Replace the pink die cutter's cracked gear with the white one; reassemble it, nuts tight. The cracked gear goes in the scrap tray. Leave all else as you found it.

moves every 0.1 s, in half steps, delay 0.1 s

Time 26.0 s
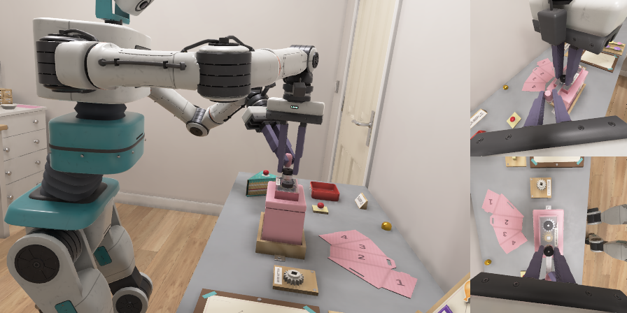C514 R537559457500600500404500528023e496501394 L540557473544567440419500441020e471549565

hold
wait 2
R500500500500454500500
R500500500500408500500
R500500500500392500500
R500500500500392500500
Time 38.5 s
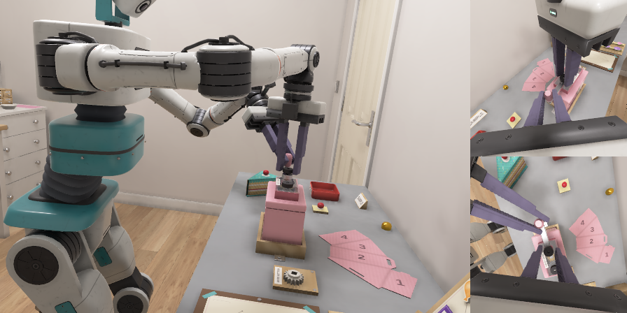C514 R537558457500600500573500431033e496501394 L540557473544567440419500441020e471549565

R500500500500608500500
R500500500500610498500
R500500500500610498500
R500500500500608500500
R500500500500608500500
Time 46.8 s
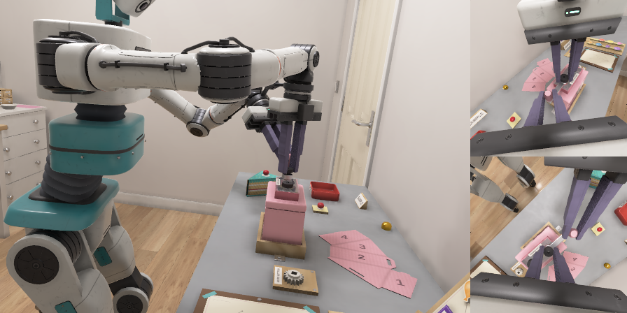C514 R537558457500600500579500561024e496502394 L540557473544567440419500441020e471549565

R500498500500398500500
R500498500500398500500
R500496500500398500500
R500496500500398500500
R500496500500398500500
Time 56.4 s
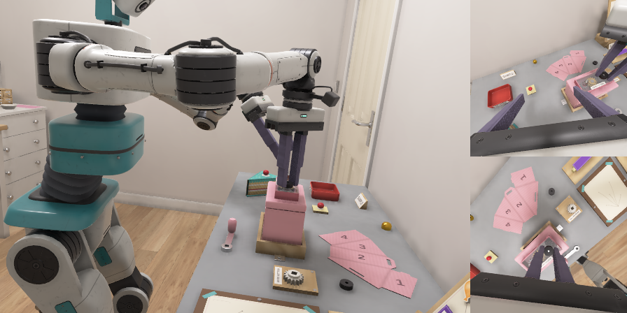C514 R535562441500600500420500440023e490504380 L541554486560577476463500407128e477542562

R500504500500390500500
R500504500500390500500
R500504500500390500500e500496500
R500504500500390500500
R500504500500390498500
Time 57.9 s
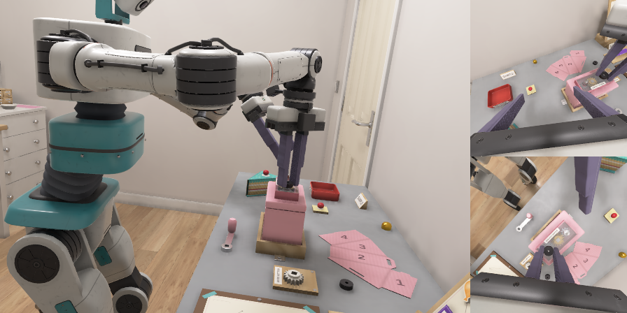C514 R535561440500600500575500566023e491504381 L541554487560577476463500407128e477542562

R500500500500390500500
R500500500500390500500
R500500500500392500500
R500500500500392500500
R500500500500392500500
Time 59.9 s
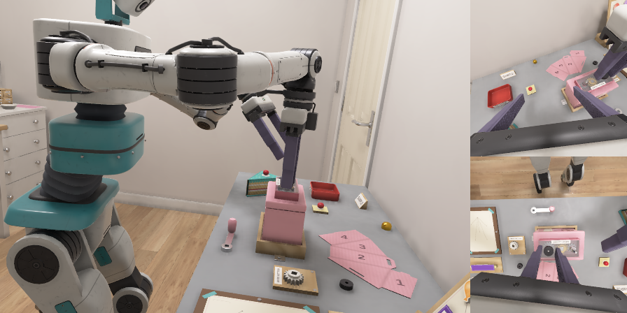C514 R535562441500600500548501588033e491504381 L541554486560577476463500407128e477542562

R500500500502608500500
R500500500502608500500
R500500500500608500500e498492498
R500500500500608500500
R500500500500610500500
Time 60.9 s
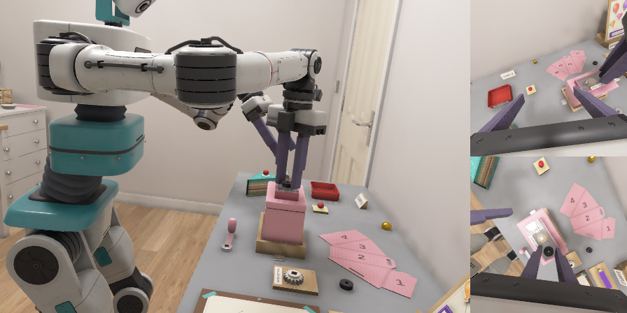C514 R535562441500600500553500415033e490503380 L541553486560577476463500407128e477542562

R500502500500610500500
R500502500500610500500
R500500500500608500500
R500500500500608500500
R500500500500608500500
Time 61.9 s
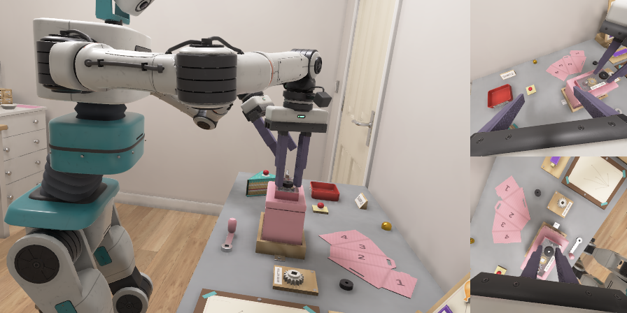C514 R535562441500600500401500485033e490503380 L541553486560577476463500407128e477542562

R500500500500562500500
R498500500500520500500
hold
R500500500500500500467
hold
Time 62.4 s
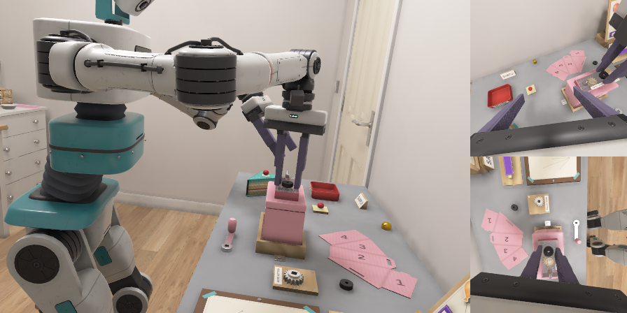C514 R535562441500600500406500533033e490504380 L541554486560577476463500407128e477542562

hold
hold
hold
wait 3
R500500500500454500500
R500500500500408500500
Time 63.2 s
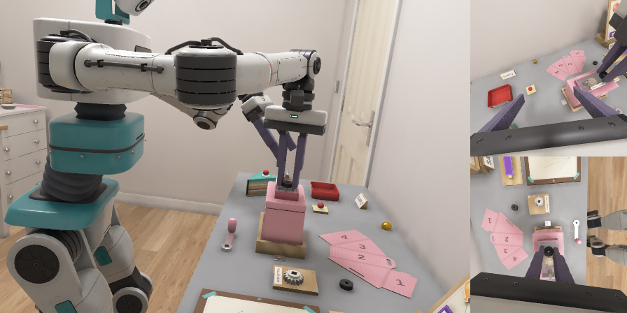C514 R535562441500600500406500533023e490504380 L541554486560577476463500407128e477542562

R500500500500392500500
R500500500500392500500
R500500500500392500500
R500500500498390500500
R500500500498390500500
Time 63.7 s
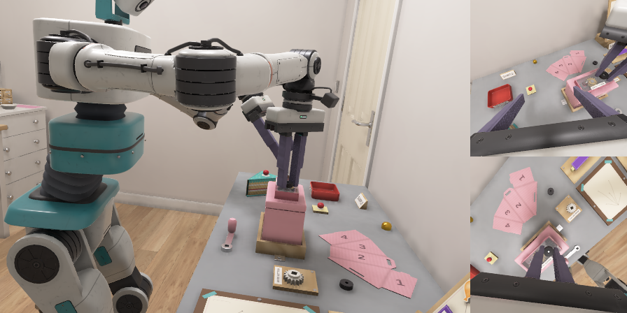C514 R535562441500600500426500433023e490504380 L541554486560577476463500407128e477542562

R500500500500392500500
R502500500500392500500e498492500
R502500500500392500500
R502500500500392500500
R500500500500390500500
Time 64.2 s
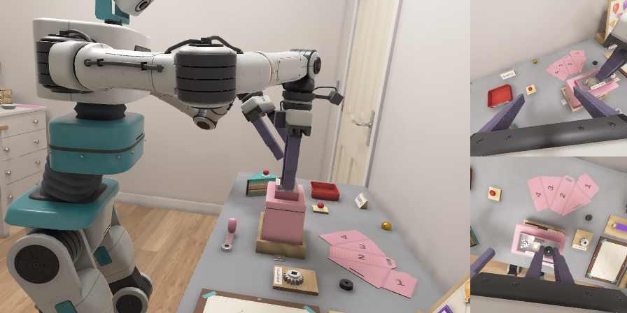C514 R535562441500600500510500400023e490503380 L541554486560577476463500407128e477542562

R500500500500390500500
R500500502500392500500
R500500502500392500500
R500500502500390500500
R500500502500390500500
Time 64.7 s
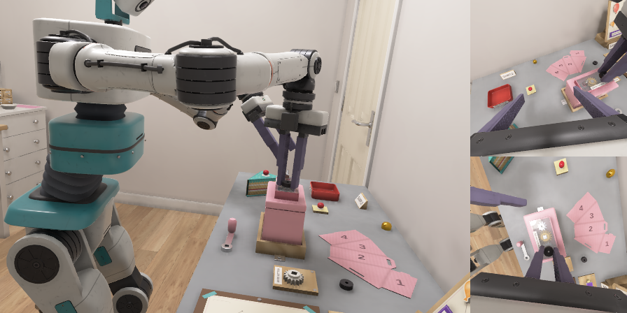C514 R535562440500600500595500468023e491504380 L541554486560577476463500407128e477542562

R500500502500390500500
R500500502500392500500
R500500502500392500500
R500500502500390500500
R500500502500390500500
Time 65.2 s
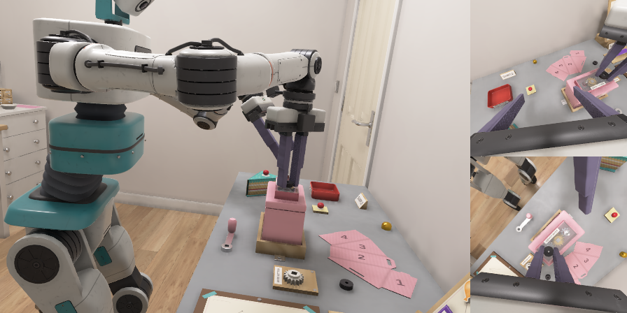C514 R535562440500600500582500557023e491504381 L541554486560577476463500407128e477542562

R500500502500392500500
R500500500500392500500
R500500500500390500500
R500500500500390500500
R500500500500392500500
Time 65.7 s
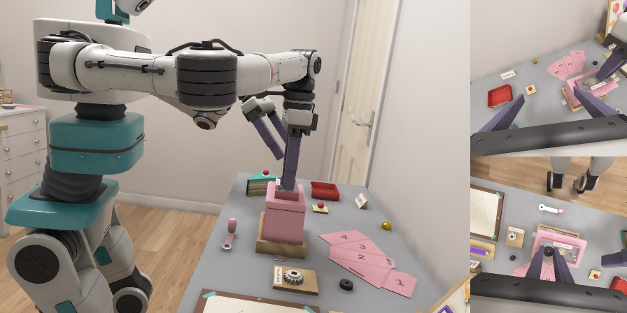C514 R535562441500600500482500598023e491504381 L541554486560577476463500407128e477542562

R500500500500400500510
R500500500500436500500
hold
hold
R500500500500508500500e500492498 Le502500500
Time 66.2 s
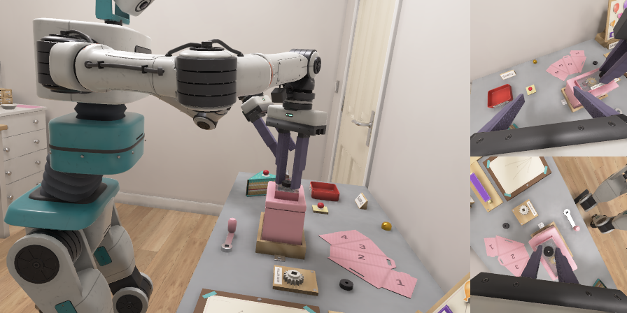C514 R535562441500600500430500571033e491504381 L541554486560577476463500407128e477542562

R500500500500546500500
R500498500500588500500
R500500500500606500500
R500500500500608500500
R500500500502608500500
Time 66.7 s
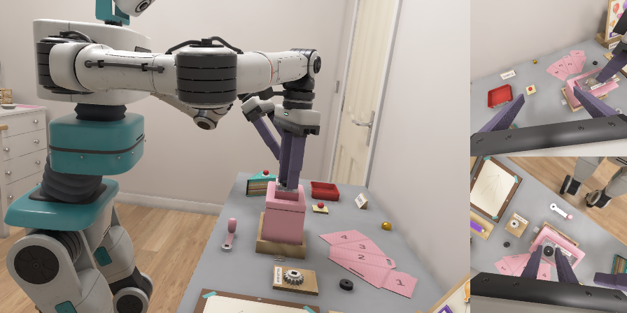C514 R535562441500600500478501597033e491503381 L541553486560577476463500407128e477542562

R500500500502610500500
R500502500500610502500
R500500500500608502500
R500500500500608500500
R500500500500608500500
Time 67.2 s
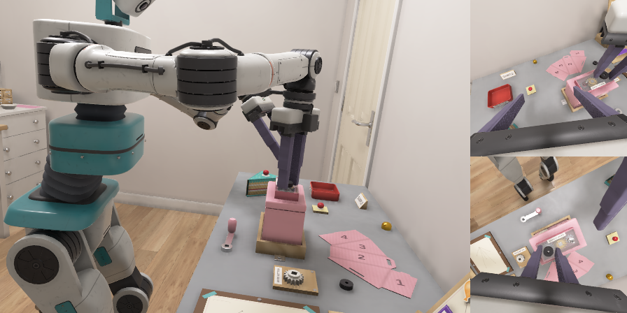C514 R535562441500600500580500561033e491504381 L541554487560577476463500407128e477542562

R500500500500608500500e500496500
R500500500500610500500
R500500500500610498500
R500500500500608500500
R500500500500608500500
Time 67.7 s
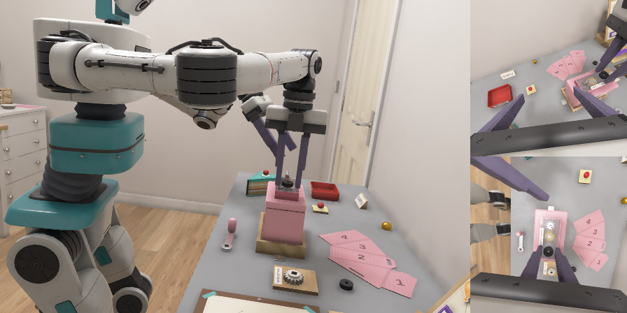C514 R535562441500600500592500462033e491504381 L541554486560577476463500407128e477542562

R500500500500608500500
R500500500500608500500e498494498
R500500500500610500500
R500500500500610500500
R500500500500608500500
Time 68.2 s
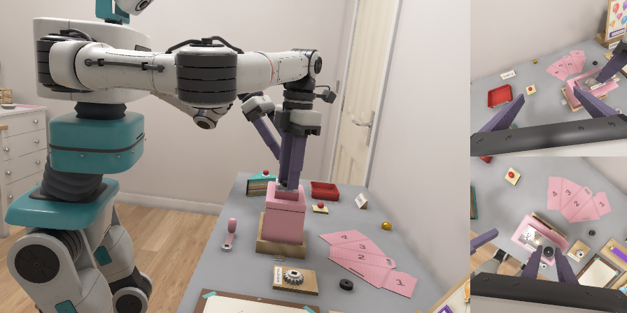C514 R535562441500600500514500401033e491503381 L541554486560577476463500407128e477541562

R500500500500608500500
R498500500500608500500
R500500500500610500500
R500500500500610500500
R500500500500608500500e500494500 Le502500500
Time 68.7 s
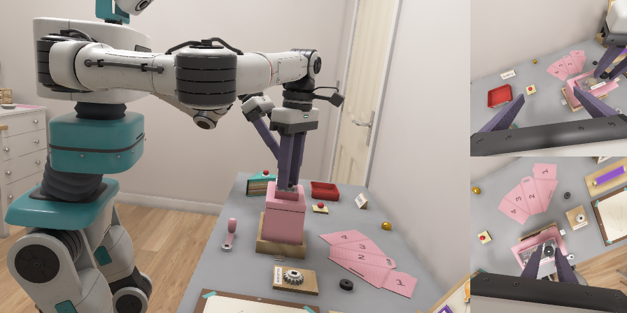C514 R535562441500600500428500430033e490504380 L541554486560577476463500407128e477541562

R500500500500608500500
R500500500500608500500
R500500500500602502500
R500500500500564502500
hold
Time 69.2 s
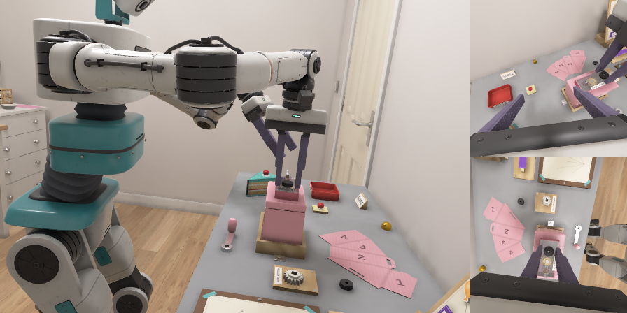C514 R535562441500600500405500530033e491503380 L541553486560577476463500407128e477541562

hold
R500500500500500500467
hold
hold
hold
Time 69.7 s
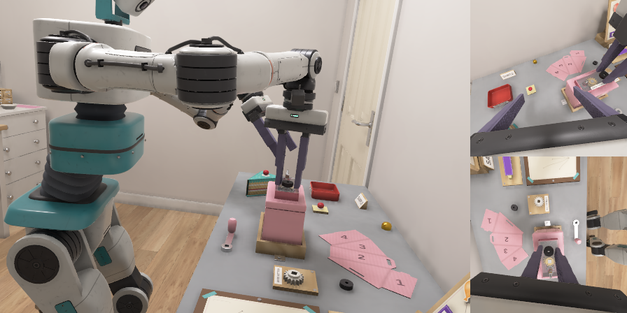C514 R535562441500600500406500534024e491503380 L541554486560577476463500407128e477541562

hold
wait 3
R500500500500454500500
R500500500500406500500
R500500500500392498500
R500500500500392498500
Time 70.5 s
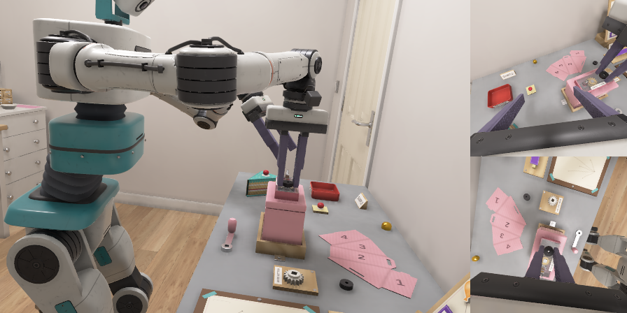C514 R535562441500600500401500489024e491503381 L541554486560577476463500407128e477542562

R500500500500392500500
R502500500500392500500
R502500500500390500500
R502500500500390500500
R502500500500392500500
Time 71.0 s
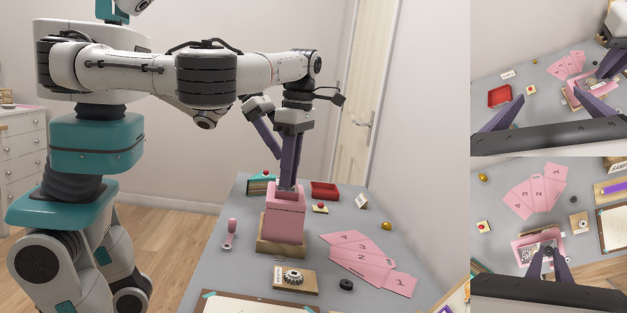C514 R535562441500600500459500409024e491504381 L541553486560577476463500407128e477541562

R502500500500392500500
R502500500500392500500e498492498
R502500502500390500500
R502500502500390500500
R502500502502392500500
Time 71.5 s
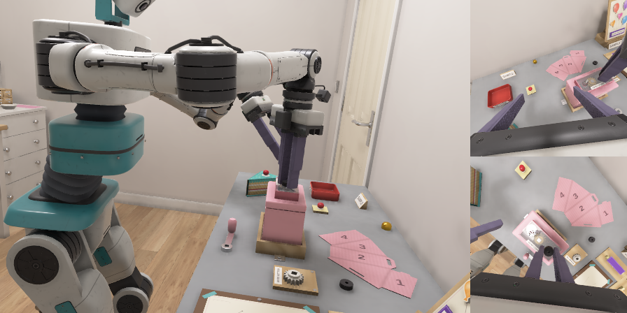C514 R535562440500600500558500419024e491503381 L541553486560577476463500407128e477542562

R502500502502392500500
R500500502500390500500
R500500502500390500500
R500500502502392500500
R500500502500392500500
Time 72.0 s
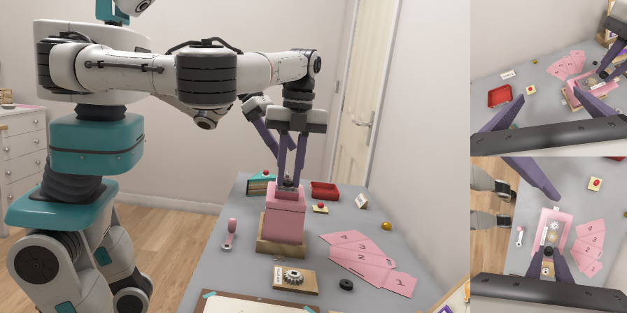C514 R535562440500600500598500519024e490504380 L541554486560577476463500407128e477542562

R500500502500390500500
R500500502500390500500
R500500502500392500500
R500500502500392500500
R498500502500392500500
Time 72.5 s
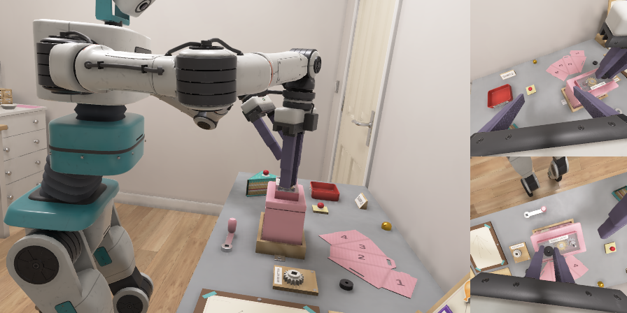C514 R535562440500600500533500594024e491504380 L541554486560577476463500407128e477542562

R498500502500390500500
R498500500500390500500e500494500
R498500500500392500500
R500500500500400500510
R500500500500436500509
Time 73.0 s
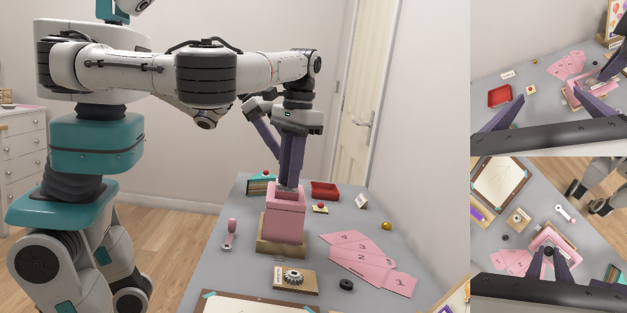C514 R535562441500600500445500583024e490503380 L541554486560577476463500407128e477541562

hold
hold
R500500500500508500500
R500500500500546500500
R500500500500588500500
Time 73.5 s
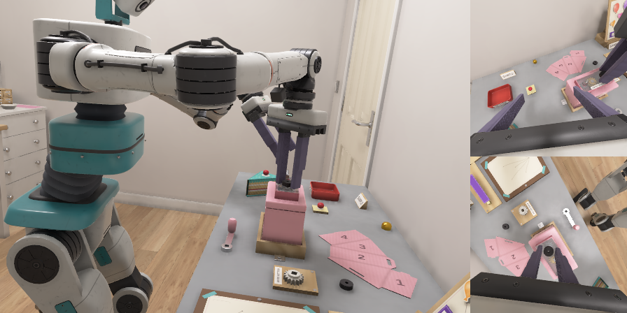C514 R535562441500600500442500581033e490504380 L541554486560577476463500407128e477542562

R500500500500606500500
R500500500500608502500
R500500500500608502500
R500500500500610500500
R500500500500610500500e498494498
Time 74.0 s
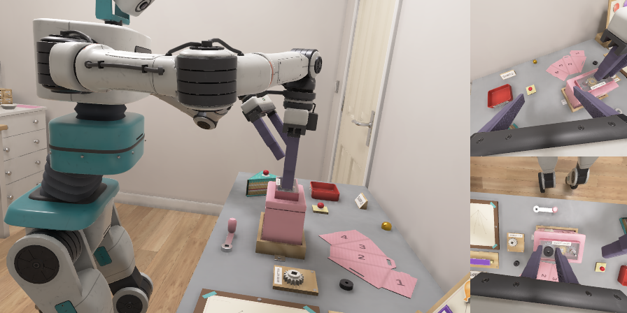C514 R535562441500600500529500596033e491504381 L541554486560577476463500407128e477542562

R500500500500608500500
R500498500500608500500
R500500500500608500500
R500500500500608500500
R500500500500610500500
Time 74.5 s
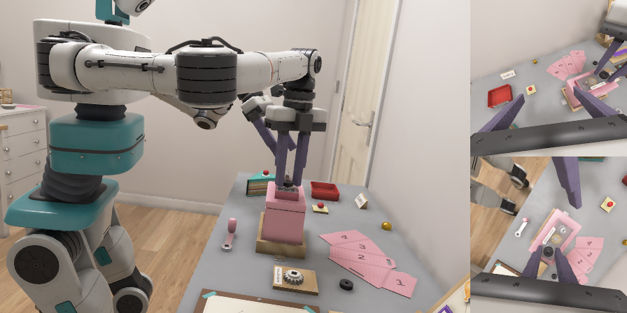C514 R535562441500600500599500513033e491503381 L541554486560577476463500407128e477542562

R500500500500610500500
R500502500500608500500
R500500500500608500500
R500500500500608500500
R500500500500608500500e497496496
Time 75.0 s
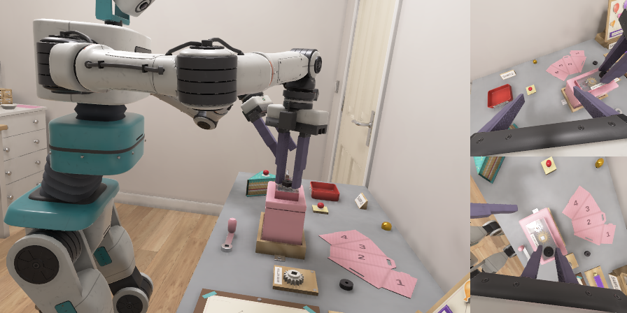C514 R535562441500600500561500421033e491504381 L541554486560577476463500407128e477542562

R500500500500610500500
R500500500500610500500
R500502500500608500500
R500500500500608500500
R500498500500608500500
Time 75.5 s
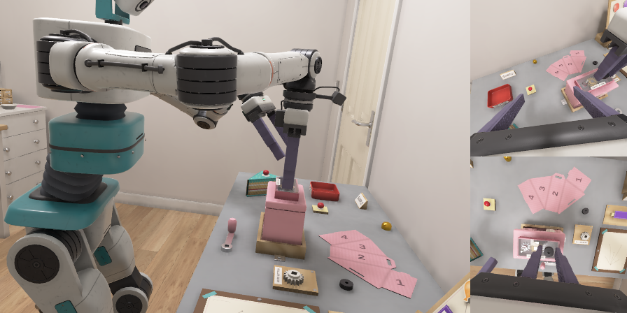C514 R535562441500600500463500407033e491504381 L541554486560577476463500407128e477541562

R500498500500610500500
R500500500500610500500e498494498
R500500500500608500500
R500500500500608500500
R500500500500608500500
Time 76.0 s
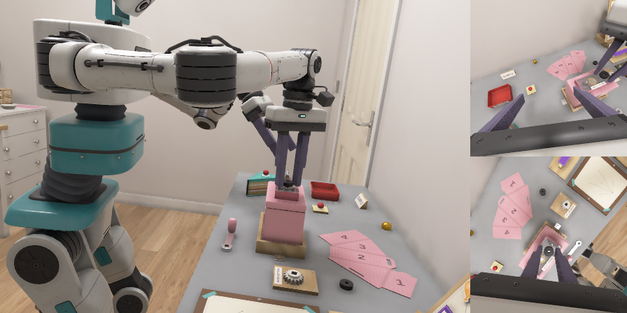C514 R535562441500600500401500485033e490503380 L541554487560577476463500407128e477542562

R500500500500602500500
R500500500500564502500
hold
R500500500500502500500
R500500500500500500467
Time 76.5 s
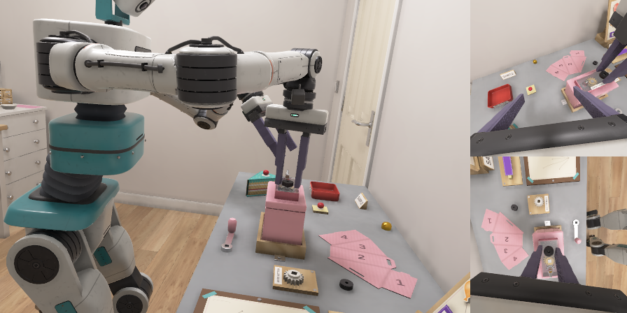C514 R535562441500600500406500534033e491503380 L541554486560577476463500407128e477542562

hold
hold
hold
hold
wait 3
R500500500500454500500
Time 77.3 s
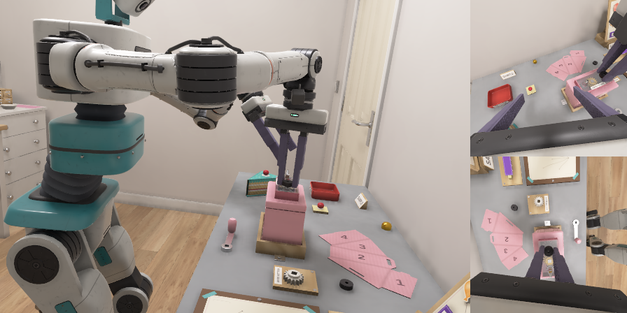C514 R535562441500600500406500534022e491503381 L541554486560577476463500407128e477542562

R500500500500406500500
R500500500500392498500
R500500500500392498500
R500500500500392500500
R502500500500392500500
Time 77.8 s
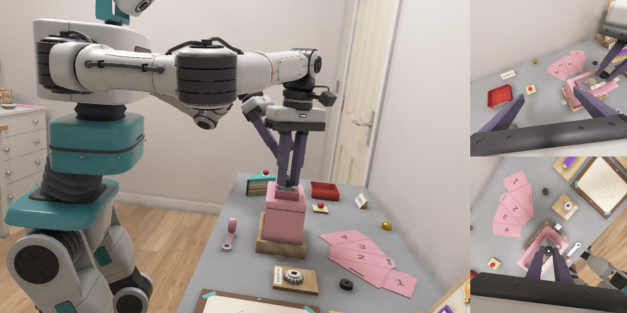C514 R535562441500600500419500442022e491504381 L541554486560577476463500407128e477542562

R502500500500390498500
R502500500500390498500e497494496
R502500500500392500500
R502500500500392500500
R502500500500390500500
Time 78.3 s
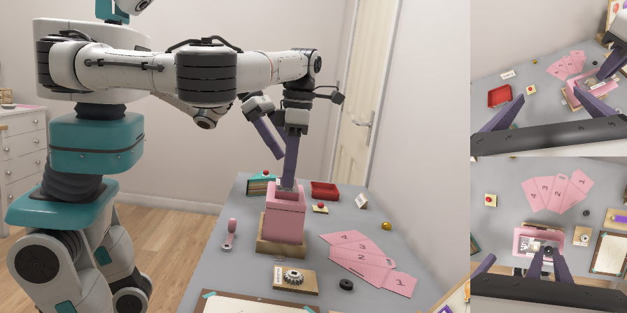C514 R535561441500600500499500400022e491503381 L541553486560577476463500407128e477541562

R502500502500390500500
R502500502502392500500
R502500502502392500500
R502500502500390500500
R500500502500390500500
